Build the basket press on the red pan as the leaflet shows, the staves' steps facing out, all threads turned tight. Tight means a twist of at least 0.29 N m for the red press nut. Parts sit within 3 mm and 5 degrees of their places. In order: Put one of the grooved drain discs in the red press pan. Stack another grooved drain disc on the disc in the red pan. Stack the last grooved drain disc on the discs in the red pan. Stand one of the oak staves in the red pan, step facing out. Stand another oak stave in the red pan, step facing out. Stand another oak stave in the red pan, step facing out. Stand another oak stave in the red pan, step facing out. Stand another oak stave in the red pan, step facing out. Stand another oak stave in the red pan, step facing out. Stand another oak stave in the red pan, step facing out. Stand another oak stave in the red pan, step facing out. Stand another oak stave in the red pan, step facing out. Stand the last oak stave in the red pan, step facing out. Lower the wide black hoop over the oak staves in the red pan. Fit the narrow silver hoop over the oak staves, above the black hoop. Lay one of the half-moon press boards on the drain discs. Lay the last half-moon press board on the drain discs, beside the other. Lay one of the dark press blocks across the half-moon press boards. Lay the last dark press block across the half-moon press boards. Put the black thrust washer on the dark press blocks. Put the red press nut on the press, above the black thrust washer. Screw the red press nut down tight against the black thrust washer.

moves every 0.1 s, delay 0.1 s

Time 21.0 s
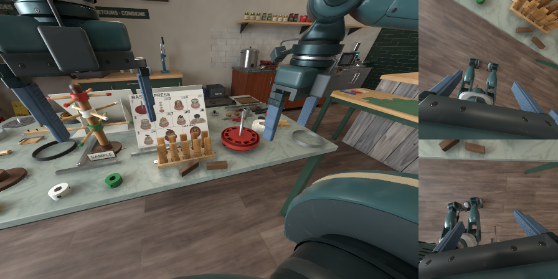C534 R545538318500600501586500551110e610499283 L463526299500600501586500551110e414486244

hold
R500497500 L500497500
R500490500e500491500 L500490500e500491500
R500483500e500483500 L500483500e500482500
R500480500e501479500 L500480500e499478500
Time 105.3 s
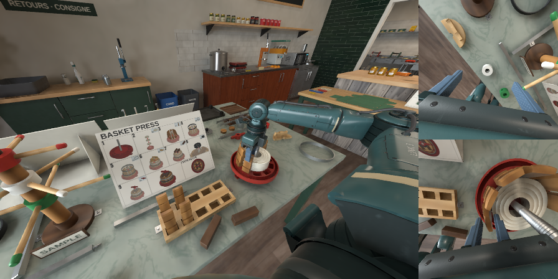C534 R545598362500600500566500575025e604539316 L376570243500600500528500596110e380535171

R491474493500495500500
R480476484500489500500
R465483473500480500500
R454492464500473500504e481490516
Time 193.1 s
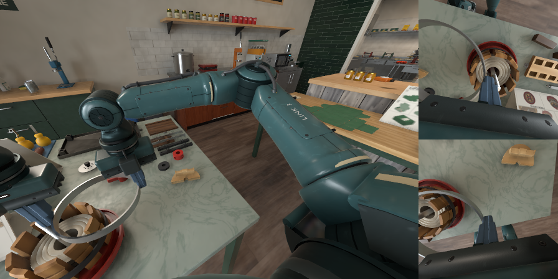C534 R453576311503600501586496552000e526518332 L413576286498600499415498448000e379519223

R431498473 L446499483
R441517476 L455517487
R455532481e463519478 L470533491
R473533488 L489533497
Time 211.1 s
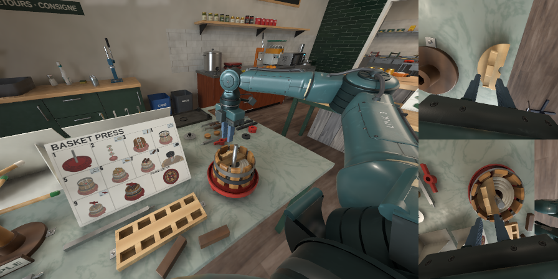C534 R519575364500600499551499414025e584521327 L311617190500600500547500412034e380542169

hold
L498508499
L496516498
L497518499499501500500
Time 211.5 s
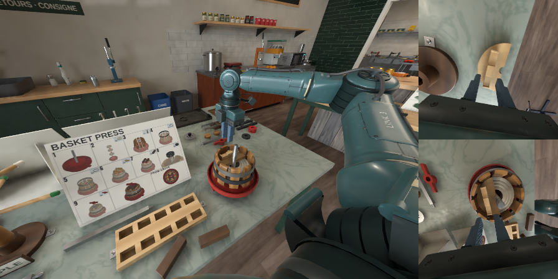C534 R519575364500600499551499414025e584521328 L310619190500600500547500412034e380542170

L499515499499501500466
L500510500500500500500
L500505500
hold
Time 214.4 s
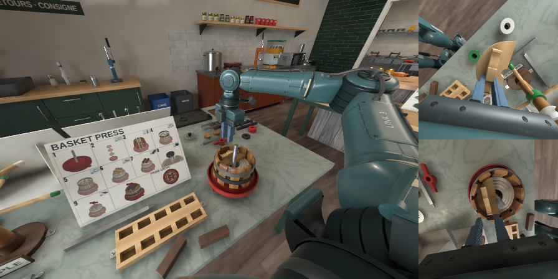C534 R519575364500600499551499414025e584521328 L392572258498600500411499545015e375532184

L542489534500536499500e499480548
L534491528500529499500e502483540
L525495520500521499500e503489530
L515499513500513499500
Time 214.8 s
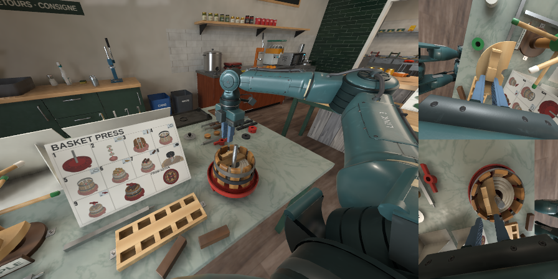C534 R519575364500600499551499414025e584521327 L408568272499600500443499582015e374524204

L507501506500506499500
hold
hold
hold
hold
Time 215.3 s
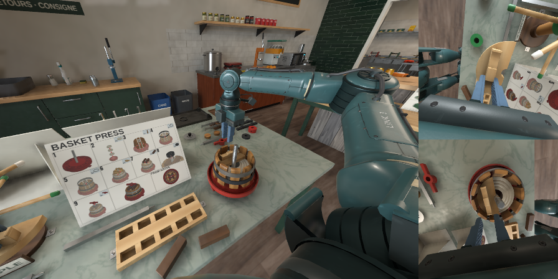C534 R519575364500600499551499414025e585521328 L411568274500600500450500586015e375523209

B500498500
B500496500
B500493500
B500490500
B500488500
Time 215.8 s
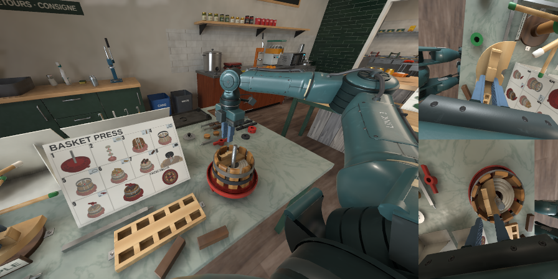C534 R519575364500600499551499414025e585521328 L411568274500600500449500586015e375523209

B500486500
B500484500
B500482500
B500479500
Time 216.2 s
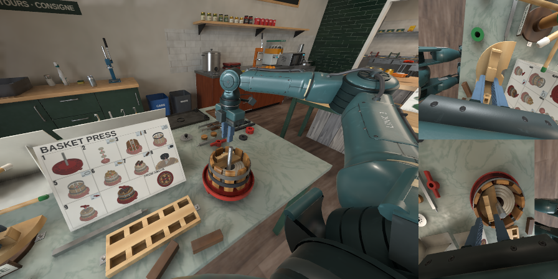C534 R519575364500600499551499414025e585521328 L411568274500600500449500586015e376523209

B500477500
B500475500
B500474500
B500472500
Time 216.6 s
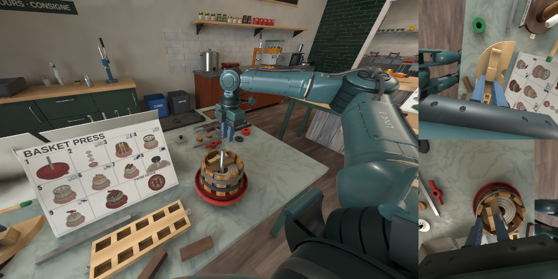C534 R519575364500600499551499414025e584521327 L411568274500600500449500586015e375523209

B501470500
B501468500
B500466500
B500465500
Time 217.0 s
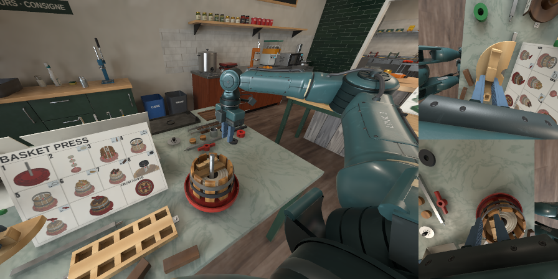C534 R519575364500600499551499414025e585521328 L411568274500600500449500586015e375523209

L501499500 B500465500
B500464501
B500462501
B500461500
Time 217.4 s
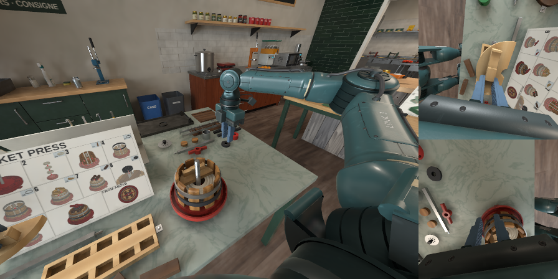C534 R519575364500600499551499414025e585521327 L411568274500600500449500586015e375523209

B500461500
B500460500
B501459500
B501459500
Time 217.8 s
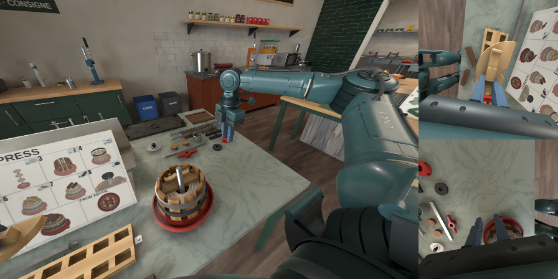C534 R519575364500600499551499414025e585521328 L411568274500600500449500586015e375523209

B500459500
B500459500
B500458500
B500459500
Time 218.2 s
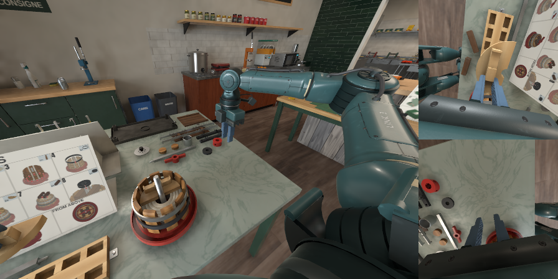C534 R519575364500600499551499414025e585521328 L411568274500600500449500586015e375523209

B500460500
B500460500
B500461500
B500461500
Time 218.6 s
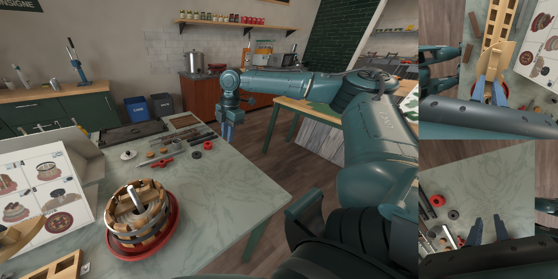C534 R519575364500600499551499414025e585521328 L411568274500600500449500586015e375523209

B500463500
B500463500
B501464500
B501466500
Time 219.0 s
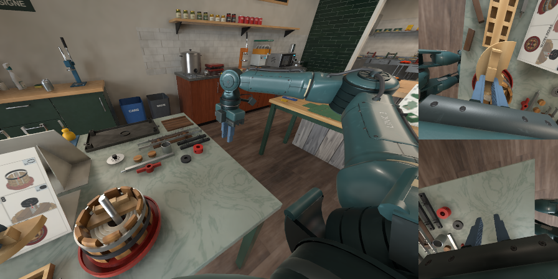C534 R519575364500600499551499414025e585521328 L411568274500600500449500586015e375523209

B500468501
B500469501
B500470500
B500472500
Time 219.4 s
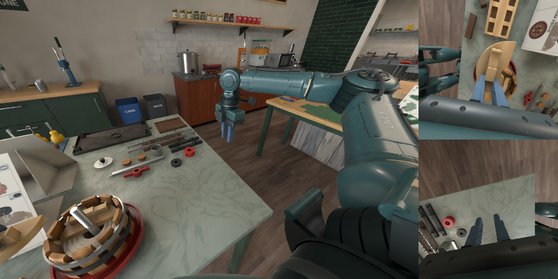C534 R519575364500600499551499414025e585521328 L411568274500600500449500586015e375523209

B500475500
B500477500
B500479500
B500480500
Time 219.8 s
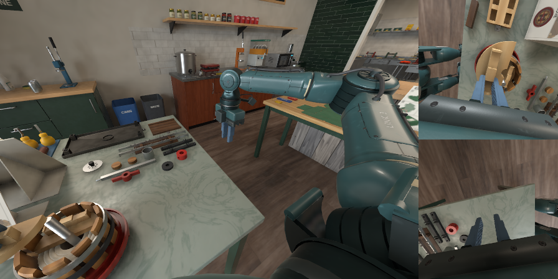C534 R519575364500600499551499414025e584521328 L411568274500600500449500586015e375523209

B500482500
B500484500
B500487500
B500489500
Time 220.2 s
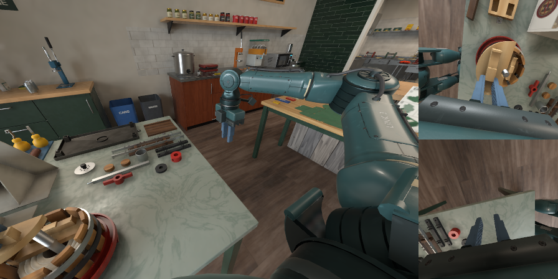C534 R519575364500600499551499414025e584521327 L411568274500600500449500586015e375523209

B500492500
B500494500
hold
hold
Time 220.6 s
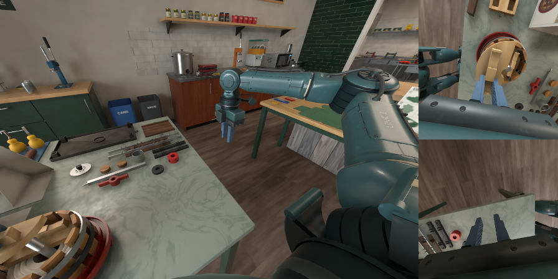C534 R519575364500600499551499414025e584521327 L411568274500600500449500586015e375523209

hold
L501506501
L504515501
L504526501
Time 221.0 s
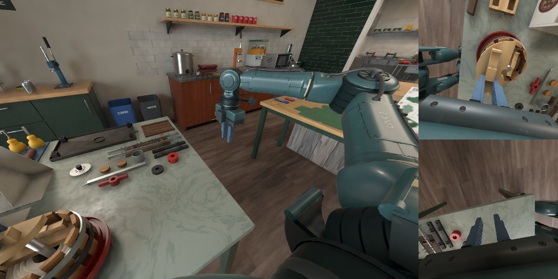C534 R519575364500600499551499414025e585521328 L411569274500600500449500586015e375523209

L502533501
L501530500
L500521500
L500510500
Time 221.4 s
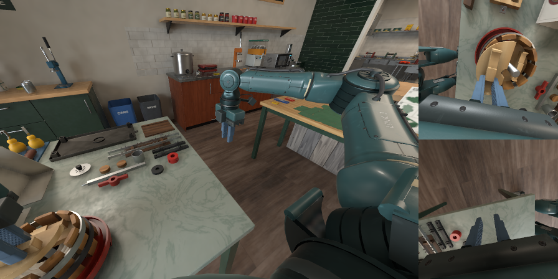C534 R519575364500600499551499414025e585521327 L412581274500600500449500586015e374528210

hold
L500500500
hold
hold
L495501505500499501500
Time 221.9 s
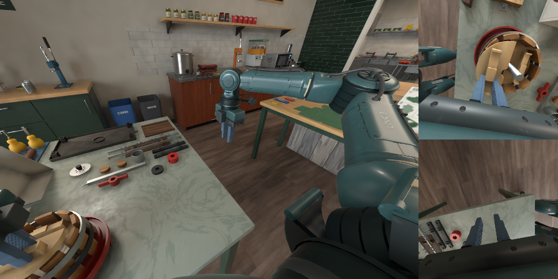C534 R519575364500600499551499414025e585521328 L412584274500600500449500586015e374529210

L490503508
L490509508500499500500
L494515505501499500500
L497519503
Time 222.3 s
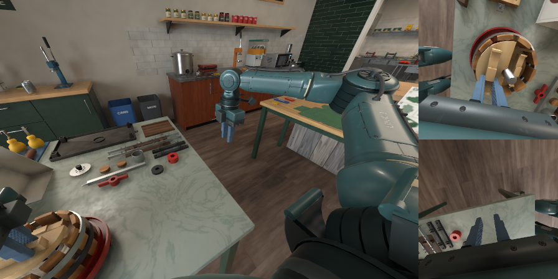C534 R519575364500600499551499414025e585521327 L409586277499600500448499586015e374530211

L499520500e500504501
L500521500
L500519500
L500515500
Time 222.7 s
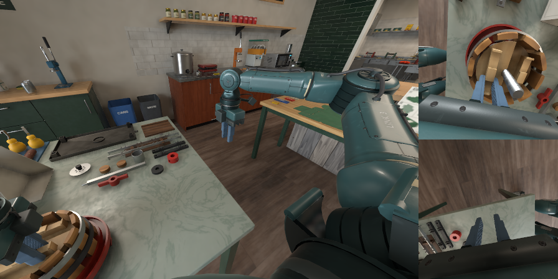C534 R519575364500600499551499414025e584521327 L408594278499600501448499585015e374532212

L500515499499500500510
L499514500
hold
L497506503
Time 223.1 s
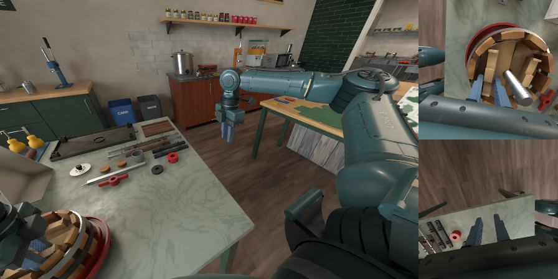C534 R519575364500600499551500414025e584521328 L409597277498600502448498585024e373534212

hold
hold
L497497503
L497487503
L498473502
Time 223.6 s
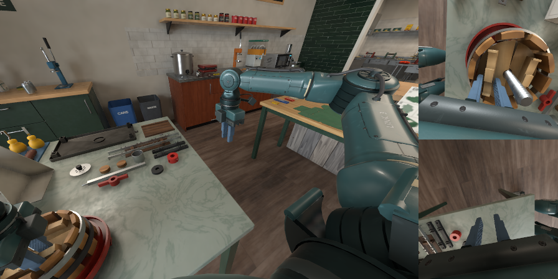C534 R519575364500600499551500414025e584521328 L408597278498600501448498585026e373533212

L499461498
L497450494500501500500
L493448487e502481485
L486461474499502499500
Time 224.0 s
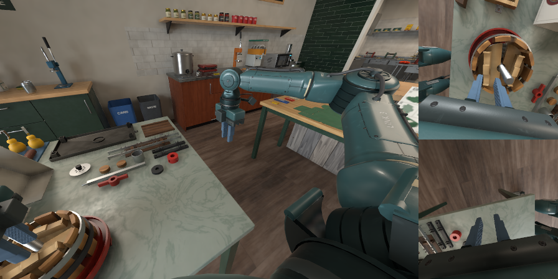C534 R519575364500600499551499414025e584521328 L408582277499600501448498586026e374529210

L481481462499504499519
L478507456499504499500
L477526455499504500500
L478538457499504500500
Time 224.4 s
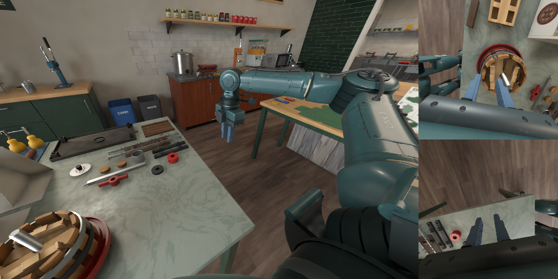C534 R519575364500600499551499414025e584521328 L400573263500600501452499588038e374530193

L480543458499504500500
L481544461500504500500
L481545461500503499500
L482545463499503499500
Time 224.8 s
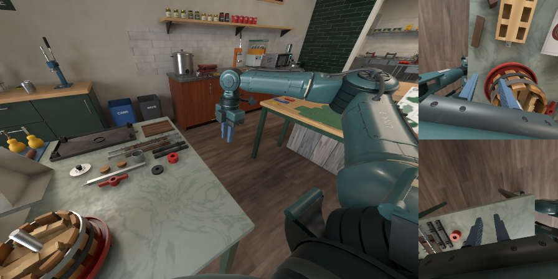C534 R519575364500600499551499414025e585521328 L392591245500600500457500591045e380540171

L483546465499503500500e522510466
L484546468500503500500e520509473
L487542474500502500500
L492532483
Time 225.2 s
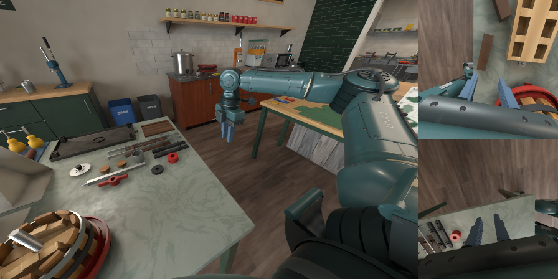C534 R519575364500600499551499414025e584521327 L384610229501600499462501592045e389544156

L496522492500501501500
L498511498
hold
hold
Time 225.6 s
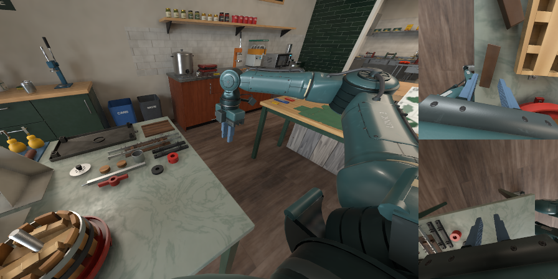C534 R519575364500600499551499414025e584521328 L382620225500600499463501593045e390544154

L500500500
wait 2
L501506499
L502513498
L502515498
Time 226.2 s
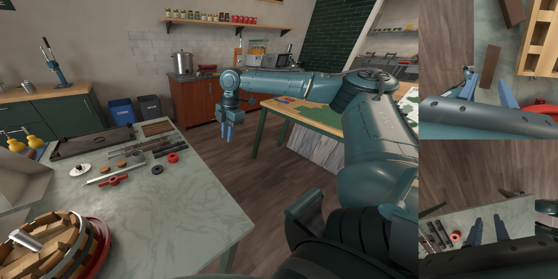C534 R519575364500600499551499414025e584521328 L382621225500600499463501593045e390544154

L501513499501500500460
L500508499501500500460
L500504500500500500461
hold
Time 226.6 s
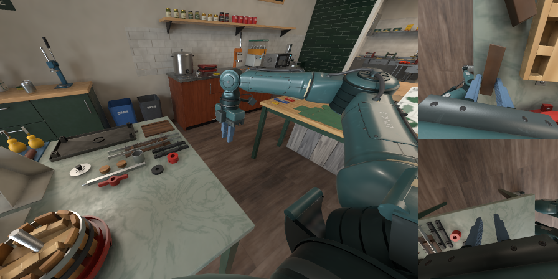C534 R519575364500600499551499414025e584521328 L383627224500600500463500593026e389544155

hold
hold
L500491501
L502480504500502500500
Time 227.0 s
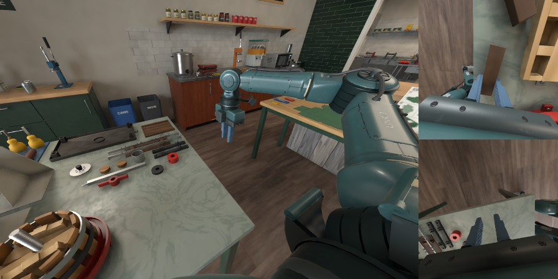C534 R519575364500600499551499414025e584521328 L383627224500600500463500593025e389544155

L505466512500508500500
L509457520500514500500
L513452528500520500500
L517451534500525500500
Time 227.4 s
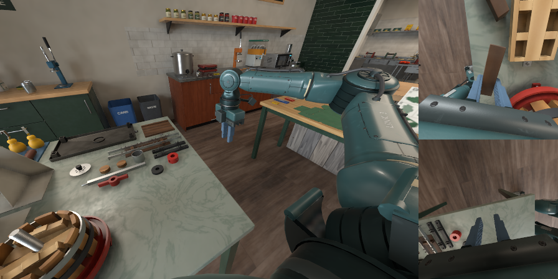C534 R519575364500600499551499414025e584521328 L385614229500600500473500596025e389543156

L518451538500527500500
L518453540500528500500
L519454541500528500500e480482550
L520454541500529500500e483476552
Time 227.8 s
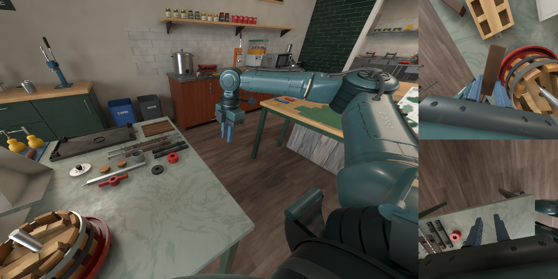C534 R519575364500600499551499414025e584521328 L393591247500600500517500599025e380540170

L519454541500529500500
L520455542500529500500
L520461543500530500500
L521470545500531500500
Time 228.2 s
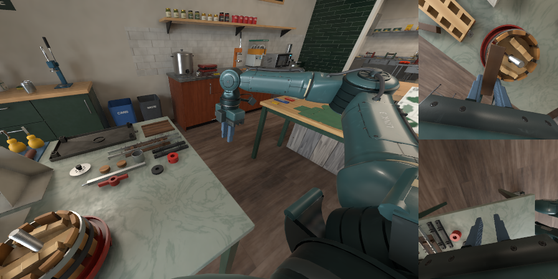C534 R519575364500600499551499414025e585521328 L401571264500600500557500582025e374530193

L519495540500528499500
L516520533501523499500e503499534
L509540520501514500500
L504548510501508500500
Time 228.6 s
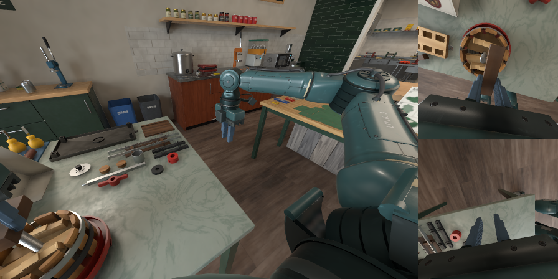C534 R519575364500600499551499414025e584521327 L409572280500600500583500555025e375524213

L502542504
L500528501
L500513500
L500505499
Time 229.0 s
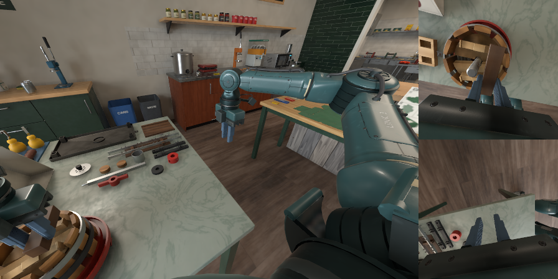C534 R519575364500600499551499414025e584521328 L410587282500600500586500551025e374531216

hold
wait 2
L499501500
L498502499
L497504498
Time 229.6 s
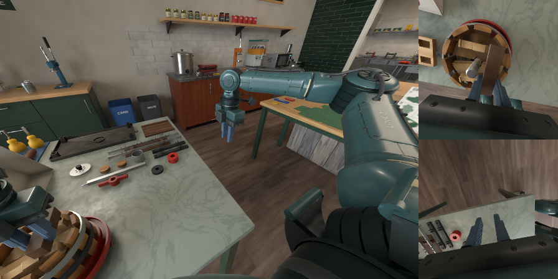C534 R519575364500600499551499414025e584521328 L410588282500600500586500552025e374531216

L497504497500501500500
L498505498
L499505499
L500500500
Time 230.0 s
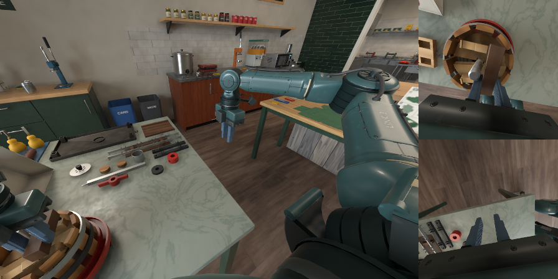C534 R519575364500600499551499414025e584521328 L408589281500600500586500551025e374532214

hold
L499500500
hold
hold
